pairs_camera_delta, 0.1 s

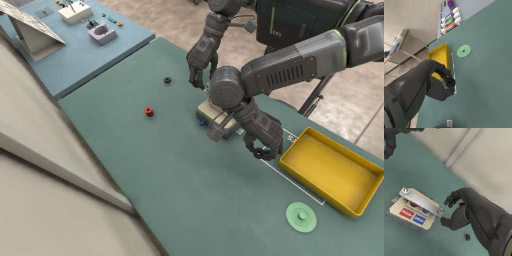R 46 -153 641, 13 55 83, -72 63 -30, 35, tips 15 22 124, 24 72 126, 6 72 125, -10 40 66, -22 39 59. L 183 64 539, 13 54 83, -87 -33 35, 22, tips 15 -29 124, 24 -66 125, 6 -64 125, -10 -43 56, -22 -42 51. Base. Camera 606, -13 -55 -83

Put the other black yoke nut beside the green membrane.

R: position x=+6 y=+10 z=+8 rotation rx=-0.2 ry=+0.1 rz=-0.1 grip=+1 thumb thumb_x=+0 thumb_y=+0 thumb_z=+0 index index_x=+0 index_y=+1 index_z=+0 middle middle_x=+0 middle_y=+0 middle_z=+0 ring ring_x=+0 ring_y=+0 ring_z=+0 little little_x=+0 little_y=+0 little_z=+0 | L: position x=+9 y=+25 z=-1 rotation rx=+3.3 ry=+15.3 rz=+23.8 grip=-15 thumb thumb_x=+1 thumb_y=-18 thumb_z=-6 index index_x=-2 index_y=+12 index_z=-3 middle middle_x=+0 middle_y=+7 middle_z=-2 ring ring_x=+0 ring_y=+1 ring_z=+0 little little_x=+0 little_y=+0 little_z=+0 | base forward=+0 left=+0 turn_left=+0.0
